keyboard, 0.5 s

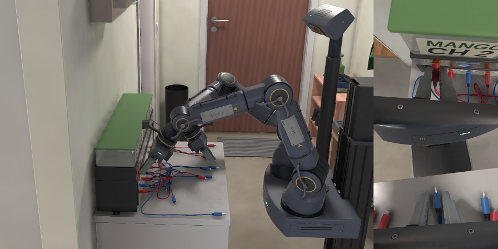R 115 817 1751, 58 82 -4, -7 0 -100, 20. L -134 713 1444, -56 83 3, 6 0 100, 11. Base. Camera 858, 1 36 93, 100 -1 0

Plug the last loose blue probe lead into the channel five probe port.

R> d8 f19 x3 L> d1 s1 x11 B 1 0 -0.1
